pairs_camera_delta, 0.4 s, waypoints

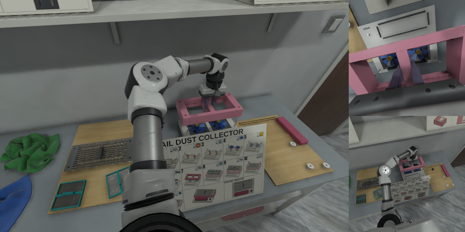R 172 -48 771, 0 72 69, -98 15 -16, 23. Base. Camera 674, 0 -72 -70

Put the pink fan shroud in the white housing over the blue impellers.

position x=+10 y=+4 z=+5 rotation rx=+0.6 ry=-0.3 rz=-0.4 grip=-10 | base forward=+0 left=+0 turn_left=+0.0
